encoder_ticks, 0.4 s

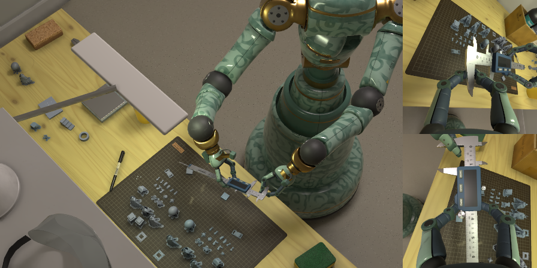R joints 41 38 4 87 65 -91 28, 501 -298 128, 50 45 -74, 83 -48 27, 24, tips 0 -18 95, 0 17 96. L joints 66 -16 -42 53 46 -55 104, 533 -210 125, 37 -70 -61, -57 -69 45, 0, tips 0 6 96, 0 -1 94. Torso joints 280. Camera 1278 -300 1629, -52 -5 -85, -3 100 -4
2511,2482,2090,3037,2786,1014,2362,24,0,-18,95,0,17,96,2796,1871,1567,2651,2566,1419,3236,0,0,6,96,0,-1,94,280

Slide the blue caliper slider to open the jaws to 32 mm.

2511,2482,2090,3038,2786,1013,2362,10,0,11,79,0,-21,68,2796,1872,1568,2652,2567,1419,3235,28,0,20,96,0,-20,96,280
